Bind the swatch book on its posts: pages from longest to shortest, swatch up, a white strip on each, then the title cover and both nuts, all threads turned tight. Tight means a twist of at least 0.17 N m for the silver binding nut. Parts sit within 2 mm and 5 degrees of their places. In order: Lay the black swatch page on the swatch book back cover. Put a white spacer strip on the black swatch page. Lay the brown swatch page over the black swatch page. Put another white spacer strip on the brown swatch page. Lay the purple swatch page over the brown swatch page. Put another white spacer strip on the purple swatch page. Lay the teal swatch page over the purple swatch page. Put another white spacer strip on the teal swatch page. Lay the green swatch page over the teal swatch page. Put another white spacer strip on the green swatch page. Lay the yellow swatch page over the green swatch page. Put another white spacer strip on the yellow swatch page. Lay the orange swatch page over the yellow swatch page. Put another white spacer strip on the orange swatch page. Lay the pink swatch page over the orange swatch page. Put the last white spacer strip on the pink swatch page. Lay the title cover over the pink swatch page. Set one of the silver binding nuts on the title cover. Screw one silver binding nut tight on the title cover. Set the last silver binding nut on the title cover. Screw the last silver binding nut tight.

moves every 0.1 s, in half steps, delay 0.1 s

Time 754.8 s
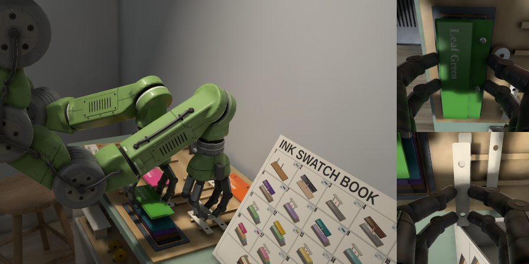C522 R511638473500600500588500548010t519487645i518513645m482513646r482486645e446604442 L477641488500600500588500548052t518534646i518465646m482465646r482534646e406597510

L498522500
L498518502
L498512502
L498508502
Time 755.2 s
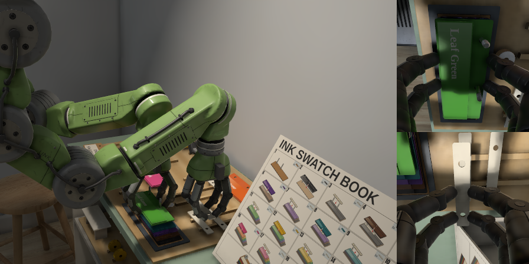C522 R511638473500600500588500548010t519487645i518513645m482513646r482486645e446604442 L477646488500600500588500548052t518534646i518465646m482465646r482534646e405599510

hold
L498500500
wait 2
Ri500466480m500464477r500535479
hold
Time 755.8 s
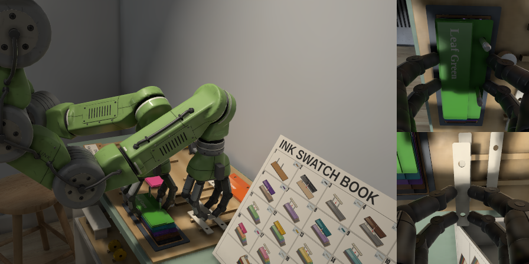C522 R511638473500600500588500548010t519487645i518513645m482513646r482486645e446604442 L477646488500600500588500548053t518534646i518465646m482465646r482534646e405599510

Lt500493499i500511498m500511498r500490498
Lt500501500i500501500m500501500r500499500
Li500499500m500499500r500501500
Lt500501500i500498500m500498500r500501500
Lt500501500i500498500m500498500r500502500
Lt500502500i500498500m500498500r500502500
Lt500506500i500494500m500494500r500506500
Li500495500m500495500
